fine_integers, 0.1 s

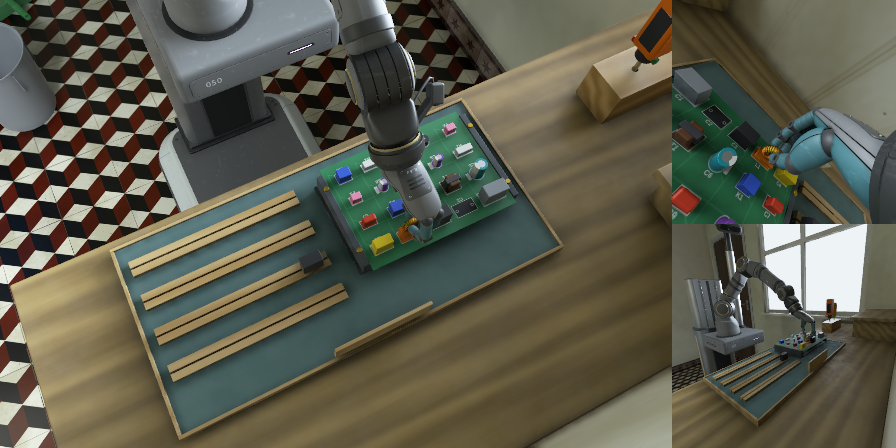R 557 108 86, 0 0 -100, 100 0 0, 7, tips 12 29 104, 20 48 105, 5 49 105. Base. Camera 778 -122 796, -34 17 -92, 44 90 1
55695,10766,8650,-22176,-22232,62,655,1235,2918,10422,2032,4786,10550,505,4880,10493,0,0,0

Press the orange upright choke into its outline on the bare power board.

55945,10680,8616,-22534,-21816,-50,0,1438,4257,9942,1825,4108,10308,525,4368,10302,0,-8,-4
